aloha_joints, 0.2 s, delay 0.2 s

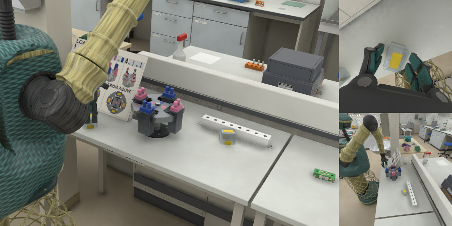R joints 133 -3 48 130 110 33 136, 425 107 52, -1 1 -100, -52 -85 0, 65. Torso joints 591. Base. Camera -518 -1110 881, 68 56 -46, 66 -74 7
[2.326, -0.047, 0.839, 2.277, 1.927, 0.580, 2.373, 0.58, 0.591, 0.000, 0.000, 0.000]

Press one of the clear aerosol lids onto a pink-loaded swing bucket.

[2.334, -0.058, 0.834, 2.279, 1.918, 0.572, 2.395, 0.34, 0.591, 0.000, 0.000, 0.000]
